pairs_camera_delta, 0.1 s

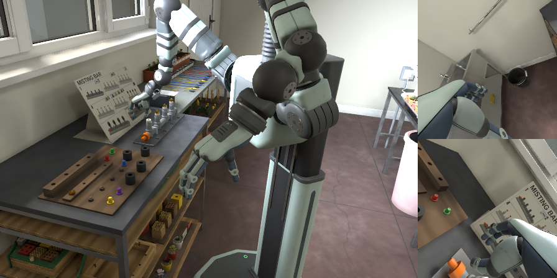R -290 -94 1389, -6 90 43, -99 -12 12, 34, tips 13 16 104, 20 62 105, 5 62 105, -8 34 55. L 4 76 580, -5 90 43, 91 -14 40, 81, tips 13 10 103, 18 -89 104, 3 -89 105, -11 -90 102. Base. Camera 662, 5 -90 -43

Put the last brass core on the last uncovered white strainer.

R: position x=-18 y=+26 z=-43 rotation rx=+0.3 ry=-4.2 rz=-1.6 grip=+1 thumb thumb_x=+0 thumb_y=+0 thumb_z=+0 index index_x=+0 index_y=+0 index_z=+0 middle middle_x=+0 middle_y=+0 middle_z=+0 ring ring_x=+0 ring_y=+0 ring_z=+0 | L: position x=+0 y=+0 z=+0 rotation rx=+0.1 ry=+0.0 rz=+0.1 | base forward=+0 left=+0 turn_left=+0.0
